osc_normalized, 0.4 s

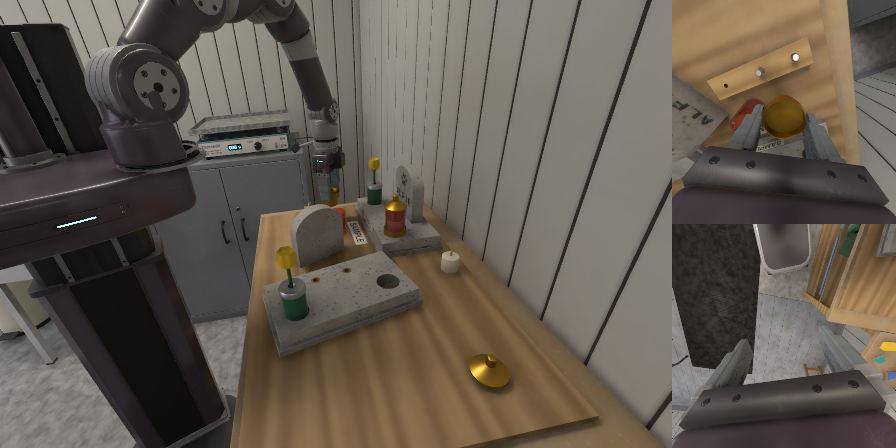R 344 -56 348, 0 0 -100, 0 100 0, 94. L -105 582 110, 0 0 -100, -61 79 1, 55. Base. Camera 635 205 460, -78 41 -48, 50 87 -7

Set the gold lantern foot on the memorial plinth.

[0.002, -0.001, 0.000, 0.000, 0.000, 0.000, -1.00, 0.418, -0.073, 0.330, 0.004, -0.006, 0.024, -0.05, 0.000, 0.000, 0.000]
